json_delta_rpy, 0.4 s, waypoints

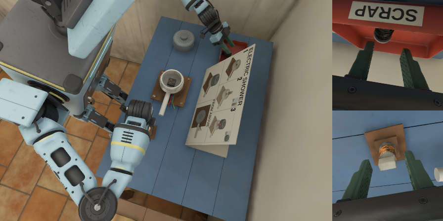R 334 -123 75, 1 0 -100, -9 100 0, 49. L 597 413 56, 74 -16 -65, 21 98 -1, 40. Base. Camera 499 -315 920, -12 32 -94, 95 31 -1

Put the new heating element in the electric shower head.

{"right": {"rotation": {"roll": 0.0, "pitch": 0.0, "yaw": 0.3}, "grip": 0.07}, "left": {"position": {"x": -0.3, "y": 0.1, "z": 0.0}}, "base": {"forward": -0.2, "left": -0.1, "turn_left": 0.0}}
